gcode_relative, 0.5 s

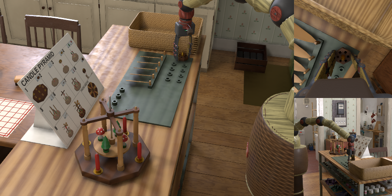R 543 -614 39, 1 0 -100, -88 -47 -1, 53. Base. Camera 365 1044 907, 18 -80 -57, -97 -23 2

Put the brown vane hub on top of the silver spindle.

G91 G1 X11.5 Y75.9 Z67.8 A-0.1 B0.3 C-6.7 S43.5
